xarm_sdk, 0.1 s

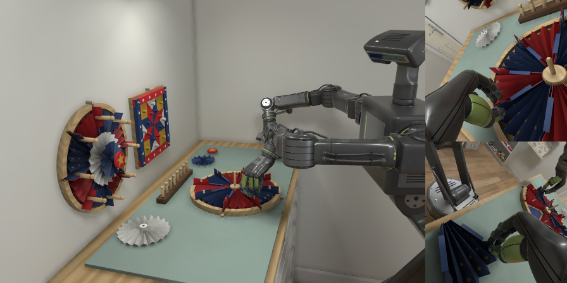R 351 -513 904, 0 -1 -100, -14 99 -1, 0, tips 15 42 124, 24 54 125, 7 53 125, -10 42 56, -22 42 51. L 471 -52 920, 0 3 -100, -85 -52 -2, 15, tips 15 -31 125, 24 -61 125, 7 -62 125, -10 -41 66, -21 -40 59. Base. Camera 525 1134 1511, 7 -95 -32, -100 -6 -3
right.set_servo_cartesian([350.6, -512.9, 904.1, -179.7, 0.1, -171.9])
right.set_gripper_position(0)
right.move_thumb(15.0, 42.2, 124.2)
right.move_index(23.8, 53.9, 124.8)
right.move_middle(6.6, 53.3, 125.4)
right.move_ring(-10.4, 42.4, 56.2)
right.move_little(-21.9, 41.6, 50.7)
left.set_servo_cartesian([471.1, -52.2, 920.0, -179.1, 1.6, -58.6])
left.set_gripper_position(135)
left.move_thumb(14.7, -31.4, 124.5)
left.move_index(23.8, -61.3, 125.1)
left.move_middle(6.7, -62.0, 125.2)
left.move_ring(-9.6, -40.6, 65.7)
left.move_little(-21.0, -39.6, 59.3)
base.move(0.0, 0.0, 0.0)

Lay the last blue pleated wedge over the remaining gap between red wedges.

right.set_servo_cartesian([351.3, -512.0, 909.4, -179.9, 0.2, -173.1])
right.move_thumb(15.9, 53.9, 119.7)
right.move_index(22.5, 48.1, 122.5)
right.move_middle(5.4, 46.3, 121.7)
right.move_ring(-10.6, 42.6, 56.1)
right.move_little(-21.2, 40.8, 51.1)
left.set_servo_cartesian([471.1, -49.9, 925.4, -179.1, 1.6, -59.6])
left.set_gripper_position(142)
left.move_thumb(14.7, -30.7, 124.5)
left.move_index(23.8, -63.3, 125.1)
left.move_middle(6.6, -63.5, 125.2)
left.move_ring(-9.7, -40.7, 65.6)
left.move_little(-20.7, -39.6, 59.3)
